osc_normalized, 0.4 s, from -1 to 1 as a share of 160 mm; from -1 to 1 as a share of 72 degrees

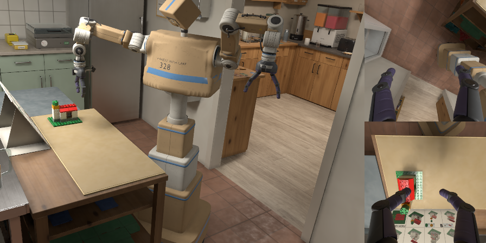R 332 -455 196, 0 0 -100, 58 81 1, 61, tips 0 -39 145, 0 38 146. L 300 501 383, 0 0 -100, 0 -100 0, 126, tips 0 75 146, 0 -74 147. Base. Camera 1832 673 831, -87 -31 -38, -36 93 9

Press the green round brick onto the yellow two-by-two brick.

done
